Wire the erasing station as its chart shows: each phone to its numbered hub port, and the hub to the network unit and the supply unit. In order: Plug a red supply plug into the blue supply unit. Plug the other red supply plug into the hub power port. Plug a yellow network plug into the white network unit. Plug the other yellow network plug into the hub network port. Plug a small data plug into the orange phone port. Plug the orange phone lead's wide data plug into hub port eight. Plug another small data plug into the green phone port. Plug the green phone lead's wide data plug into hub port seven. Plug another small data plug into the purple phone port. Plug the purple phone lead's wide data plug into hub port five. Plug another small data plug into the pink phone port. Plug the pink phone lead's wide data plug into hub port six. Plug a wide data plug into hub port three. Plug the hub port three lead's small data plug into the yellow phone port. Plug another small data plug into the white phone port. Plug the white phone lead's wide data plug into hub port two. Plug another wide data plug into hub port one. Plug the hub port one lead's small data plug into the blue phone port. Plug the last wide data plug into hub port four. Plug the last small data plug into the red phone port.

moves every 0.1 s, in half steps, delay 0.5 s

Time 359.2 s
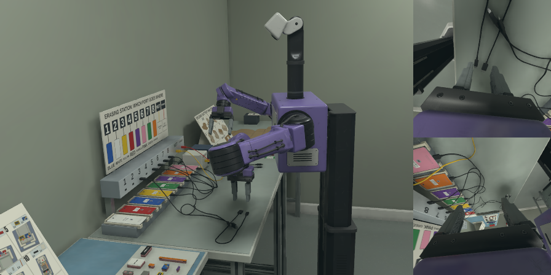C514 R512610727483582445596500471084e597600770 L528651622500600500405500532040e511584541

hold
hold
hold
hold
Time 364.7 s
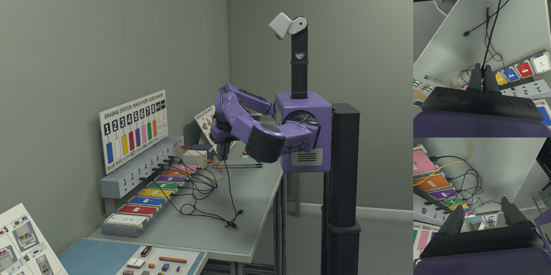C514 R516610727483582445596500471084e600599769 L509603613486595529410500456011e539566518

L518418544507472510500
L522430556506478508500
L523436557503482508500e474430552
L523440557505484506500e479432556
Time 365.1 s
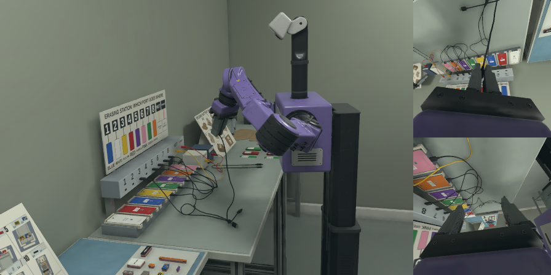C514 R516610727483582445596500471084e601599769 L506578608466589531432500427011e545560515

L521440557505484506500e483434558
L519440556505484506500e492432559
L518440557503484508500e497430562
L518438557503484508500e505432564
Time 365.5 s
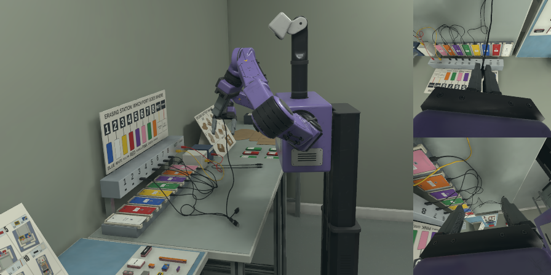C514 R516610727483582445596500471084e601599769 L508562613455585527448500415011e542549521

L515428554502486506500e511434564
L514416545502486506500e519438561
L506400528502490506500e525444553
L502388513502492503500e529452545
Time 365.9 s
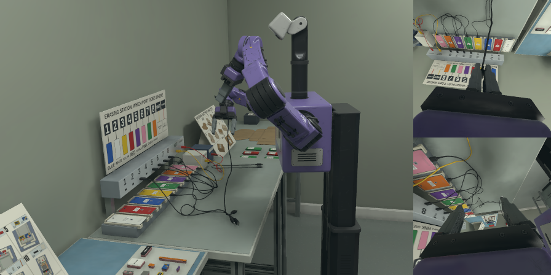C514 R516610727483582445596500471084e600599769 L511552622449583525457500410011e539537531

L500382503502494503500e531458541
L502386499502494503500e531460541
L499402498e528466537
L500422500500496503500e524474532
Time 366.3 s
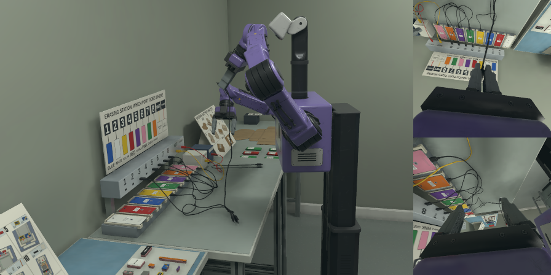C514 R516610727483582445596500471084e600599769 L514540631445581521465500406011e541526541

L499450498
hold
L499492498
hold
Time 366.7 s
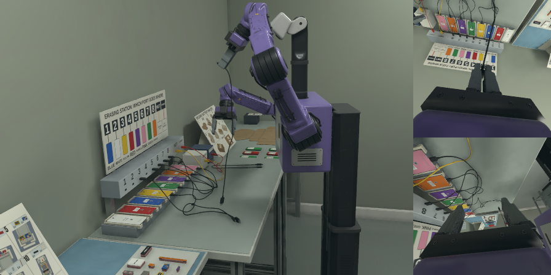C514 R516610727483582445596500471084e600599769 L514522633443580519469500405011e546518549

hold
hold
hold
hold
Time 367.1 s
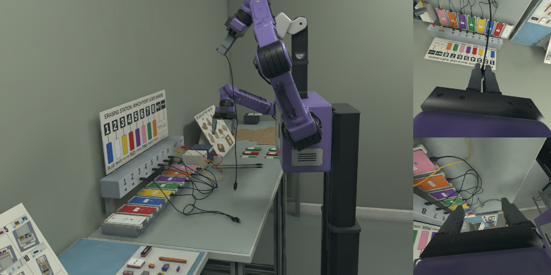C514 R516610727483582445596500471084e600600769 L514512633441579518470500404011e549515553

hold
hold
hold
hold
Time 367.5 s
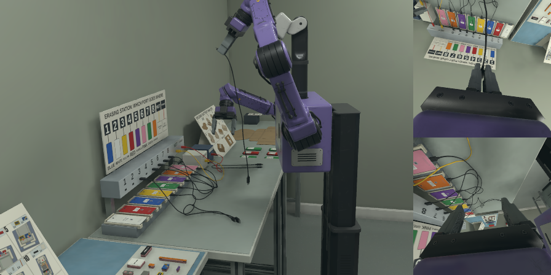C514 R516610727483582445596500471084e600600769 L514511633441579518471500404011e549514553

hold
hold
hold
hold
